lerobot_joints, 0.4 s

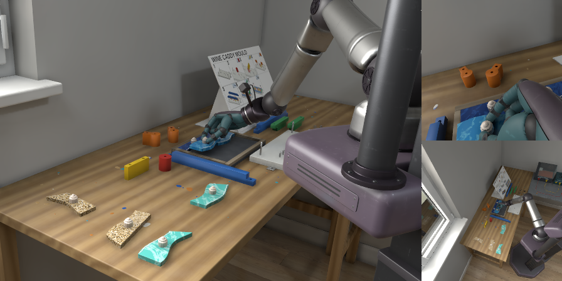R joints 18 74 10 72 -97 -42 104, 680 62 54, -8 73 -68, 99 10 0, 7, tips 15 31 124, 16 60 125, 7 45 63, -10 42 56, -22 42 51. Torso joints 759. Camera -468 627 522, 84 -42 -35, -43 -90 6
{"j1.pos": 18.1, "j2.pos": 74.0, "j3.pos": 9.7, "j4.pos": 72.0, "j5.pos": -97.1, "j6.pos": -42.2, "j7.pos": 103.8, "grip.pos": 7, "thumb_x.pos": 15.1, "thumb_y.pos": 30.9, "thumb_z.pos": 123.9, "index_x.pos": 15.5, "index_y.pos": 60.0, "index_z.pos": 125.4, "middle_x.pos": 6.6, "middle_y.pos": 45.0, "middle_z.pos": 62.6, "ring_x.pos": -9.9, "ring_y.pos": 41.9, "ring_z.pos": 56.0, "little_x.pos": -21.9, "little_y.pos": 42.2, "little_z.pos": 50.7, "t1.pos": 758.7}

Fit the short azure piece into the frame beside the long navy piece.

{"j1.pos": 17.7, "j2.pos": 76.2, "j3.pos": 9.4, "j4.pos": 70.0, "j5.pos": -97.3, "j6.pos": -42.7, "j7.pos": 103.6, "grip.pos": 0, "thumb_x.pos": 15.8, "thumb_y.pos": 39.0, "thumb_z.pos": 121.7, "index_x.pos": 16.6, "index_y.pos": 52.4, "index_z.pos": 123.5, "middle_x.pos": 6.5, "middle_y.pos": 45.2, "middle_z.pos": 63.0, "ring_x.pos": -10.4, "ring_y.pos": 41.4, "ring_z.pos": 56.7, "little_x.pos": -21.5, "little_y.pos": 42.2, "little_z.pos": 50.5, "t1.pos": 758.8}
